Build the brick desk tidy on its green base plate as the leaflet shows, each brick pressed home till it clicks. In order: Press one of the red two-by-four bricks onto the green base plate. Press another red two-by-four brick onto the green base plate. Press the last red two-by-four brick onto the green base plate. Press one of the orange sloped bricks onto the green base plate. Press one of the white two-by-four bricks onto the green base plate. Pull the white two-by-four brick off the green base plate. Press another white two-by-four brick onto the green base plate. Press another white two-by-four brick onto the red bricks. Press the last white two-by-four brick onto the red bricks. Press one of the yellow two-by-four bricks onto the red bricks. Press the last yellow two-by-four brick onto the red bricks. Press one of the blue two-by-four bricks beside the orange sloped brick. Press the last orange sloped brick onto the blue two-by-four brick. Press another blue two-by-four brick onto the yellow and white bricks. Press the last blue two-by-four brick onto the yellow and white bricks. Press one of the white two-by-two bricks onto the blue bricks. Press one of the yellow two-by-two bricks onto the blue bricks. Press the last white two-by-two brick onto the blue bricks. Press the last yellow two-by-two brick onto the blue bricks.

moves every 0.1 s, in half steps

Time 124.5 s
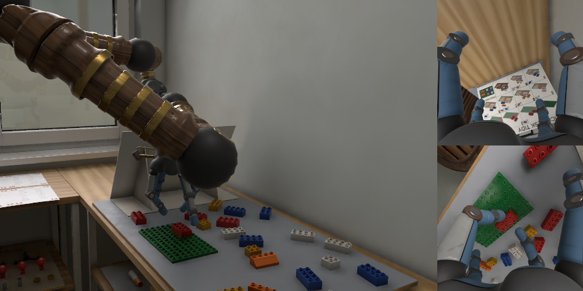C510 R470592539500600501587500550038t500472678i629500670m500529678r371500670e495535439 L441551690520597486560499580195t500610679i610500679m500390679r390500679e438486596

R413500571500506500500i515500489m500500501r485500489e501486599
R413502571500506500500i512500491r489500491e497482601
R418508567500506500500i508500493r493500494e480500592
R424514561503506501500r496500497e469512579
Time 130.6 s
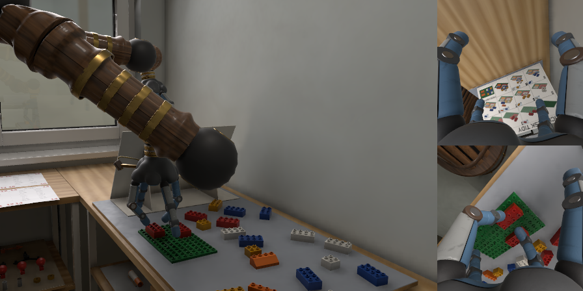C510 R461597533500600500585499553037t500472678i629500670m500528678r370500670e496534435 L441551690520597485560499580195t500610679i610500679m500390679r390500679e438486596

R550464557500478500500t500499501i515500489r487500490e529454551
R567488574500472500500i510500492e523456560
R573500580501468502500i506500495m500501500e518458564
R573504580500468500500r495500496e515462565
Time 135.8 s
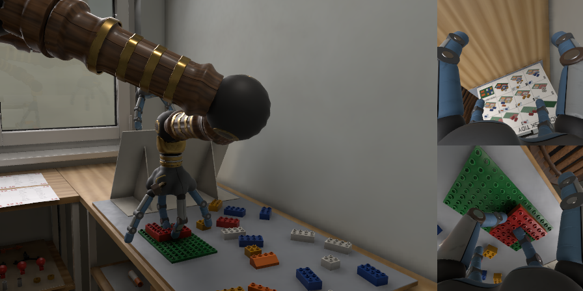C510 R472604525500600500448500586024t500478677i620500676m500522677r385500677e507512429 L441551690520597485560500580195t500610679i610500679m500390679r390500679e438486596

R497528499
R497528497
hold
hold
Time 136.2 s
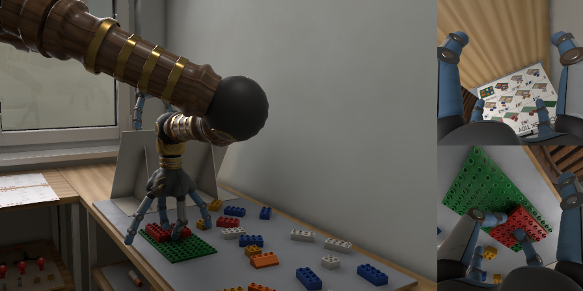C510 R472605525501600500448500586024t500478677i620500676m500522677r385500677e507512429 L441551690520597485560499580195t500610679i610500679m500390679r390500679e438486596

hold
R497514499t500518490i499500500m500473484
R497506497t500506497m500490496
R497502497t500499500i501500500m500500501
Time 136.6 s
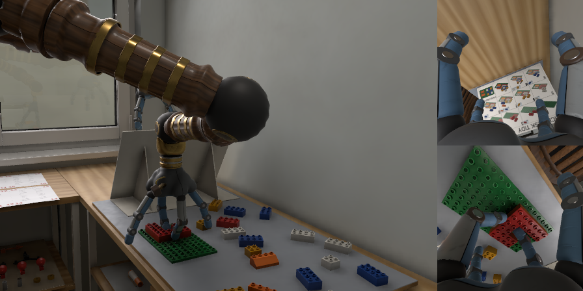C510 R472604525500600500448500586026t500477677i619500676m500523677r385500677e507512429 L441551690520597485560500580195t500610679i610500679m500390679r390500679e438486597

R497494499i501500500m500501500
R499476498t500499500m500501500
R503456501500504500500t500499499m500502499e510476503
R523444517500518500500t500496500i505500497m500504500r494500497e512474509
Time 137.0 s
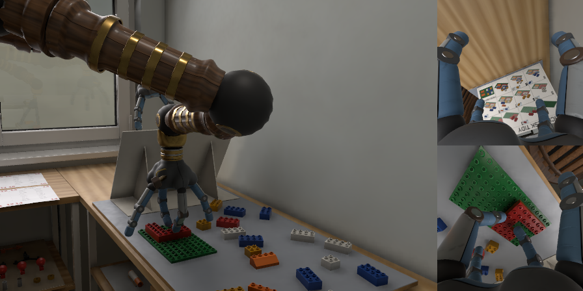C510 R473598526500600500451500587030t500475677i620500676m500525677r385500677e508510429 L441551690520597485560499580195t500610679i610500679m500390679r390500679e438486596

R544448535500532500500i514500491m500504501r482500491e507484521
R565468551500544500500t500497501i515500490m500503501r480500489e502498529
R577488562500554500500t500498501i516500489m500502501r481500488e497510539
R582500564500556500500i513500490r487500490e495514546
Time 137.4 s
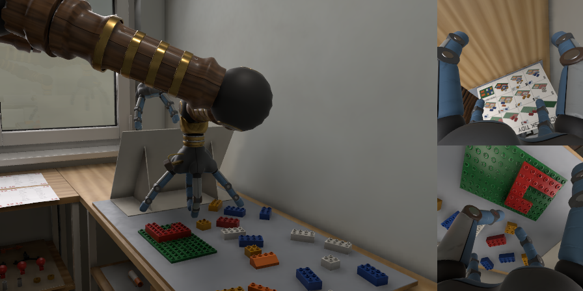C510 R488592538500600500485500599038t500471678i638500664m500528678r362500664e509508435 L441551690520597486560499580195t500610679i610500679m500390679r390500679e438486596

R582502562500556500500t500499501i510500492r491500492e494514549
R580506563502556499500r495500495e493512553
R576512560501554497500r496500497
R556526544501540497500i502500499m500501500
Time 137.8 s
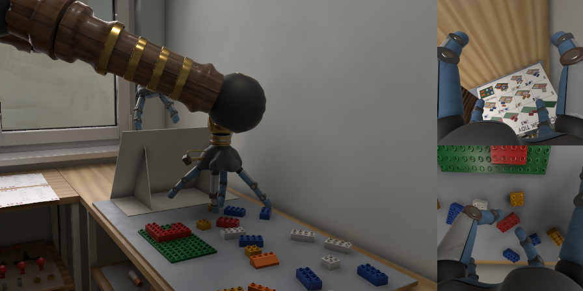C510 R506594551499600499526501597039t500470679i645500658m500529678r354500657e508511447 L441551690520597486560499580195t500610679i610500679m500390679r390500679e438486596

R532538525503522497500
R513528508503510497500
hold
R499500498
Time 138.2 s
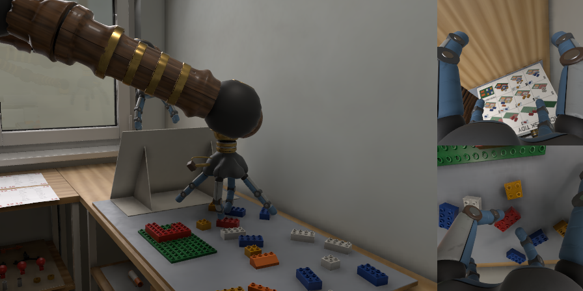C510 R509599554500600500533500594040t500470679i646500657m500530678r354500658e506514450 L441551690520597485560499580195t500610679i610500679m500390679r390500679e438486596

hold
R497502499
R497518499
R499532498500498500500
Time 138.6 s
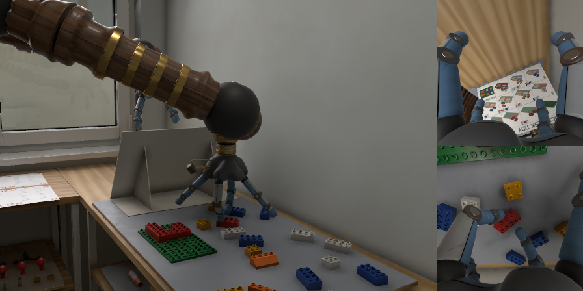C510 R508602554500600500532500595040t500470679i646500657m500530678r354500658e505515450 L441551690520597485560500580195t500610679i610500679m500390679r390500679e438486596

R499528498
R501514497t500503500m500498500e499500509
R499504498t500505500m500496500e501496508
R499498498t500505500
